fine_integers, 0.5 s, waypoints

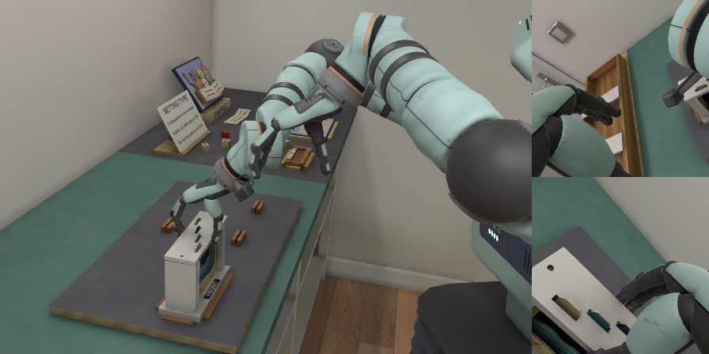R 582 -169 139, 1 0 -100, 92 -39 1, 49, tips 13 9 105, 17 70 105, 3 71 105. L 462 -14 327, 0 0 -100, -100 0 0, 81, tips 13 10 103, 18 -88 105, 3 -90 105. Base. Camera 624 697 622, -16 -91 -39, -99 15 6
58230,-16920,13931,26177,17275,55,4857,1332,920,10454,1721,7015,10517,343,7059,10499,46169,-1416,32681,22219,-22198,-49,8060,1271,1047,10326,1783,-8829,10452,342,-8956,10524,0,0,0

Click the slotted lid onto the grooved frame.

58267,-16924,13757,26176,17263,52,3421,1324,2204,10353,1748,6223,10526,339,6672,10503,46141,-1426,32680,22219,-22200,-35,8060,1269,1032,10331,1785,-8960,10442,342,-8956,10524,-12,12,1
